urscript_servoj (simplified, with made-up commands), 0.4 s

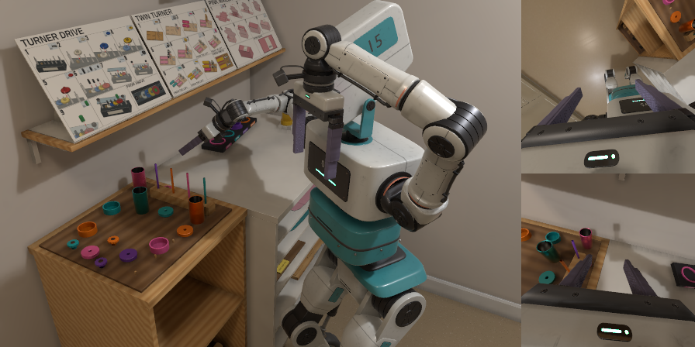R joints 95 109 -84 137 49 -84 -107, 374 -562 178, 53 -55 -65, -72 -69 0, 76. L joints 162 29 -108 91 -27 109 -117, 275 133 425, 0 0 -100, 0 -100 0, 128. Torso joints 317. Base. Camera 755 893 876, -37 -80 -48, -91 42 0
right: servoj([1.6574, 1.9041, -1.4584, 2.3825, 0.8618, -1.4652, -1.8686])
right: rq_move(104)
left: servoj([2.8307, 0.5084, -1.8800, 1.5876, -0.4764, 1.9109, -2.0409])
left: rq_move(0)
set_torso([0.317])
set_base([0.000, 0.000, 0.0000])

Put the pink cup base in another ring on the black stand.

right: servoj([1.6613, 1.6702, -1.4347, 2.3661, 0.9619, -1.4772, -1.8942])
left: servoj([2.8301, 0.5093, -1.8803, 1.5898, -0.4766, 1.9093, -2.0406])
set_base([0.000, 0.000, -0.0001])
